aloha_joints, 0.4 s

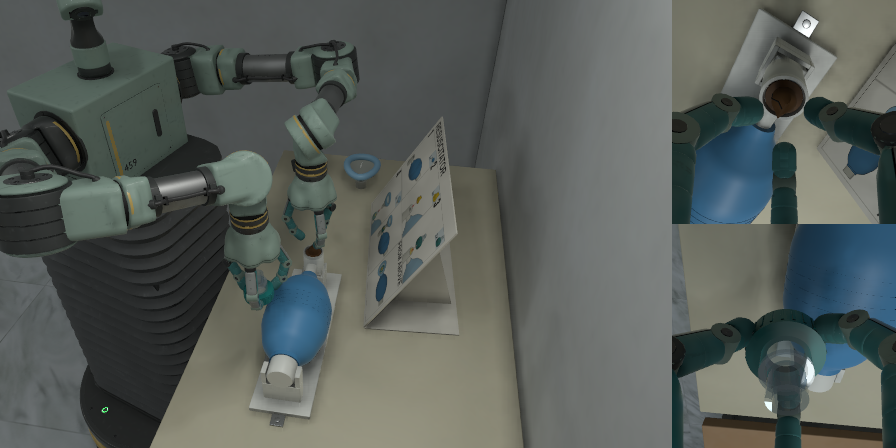R joints 114 34 -110 104 -101 95 -140, 484 -159 174, 0 0 -100, 100 -6 0, 44, tips 0 -29 146, 28 14 146, -23 18 146. L joints 99 19 -93 98 -117 108 122, 483 41 150, 0 0 -100, 21 98 0, 32, tips 0 24 146, 21 -12 146, -21 -12 147. Torso joints 314. Base. Camera 918 -710 881, -35 69 -63, 89 46 1
[1.721, 0.332, -1.622, 1.702, -2.036, 1.880, 2.125, 0.22, 0.000, 0.024, 0.146, 0.021, -0.012, 0.146, -0.021, -0.012, 0.147, 1.982, 0.586, -1.927, 1.816, -1.769, 1.652, -2.435, 0.31, 0.000, -0.029, 0.146, 0.028, 0.014, 0.146, -0.023, 0.018, 0.146, 0.314, 0.000, 0.000, 0.000]

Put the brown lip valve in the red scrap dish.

[1.721, 0.337, -1.622, 1.709, -2.037, 1.880, 2.127, 0.23, 0.000, 0.024, 0.146, 0.021, -0.012, 0.146, -0.021, -0.012, 0.147, 1.982, 0.583, -1.925, 1.817, -1.768, 1.652, -2.430, 0.21, 0.001, 0.008, 0.125, -0.019, -0.008, 0.110, 0.016, -0.011, 0.113, 0.314, 0.000, 0.000, 0.000]
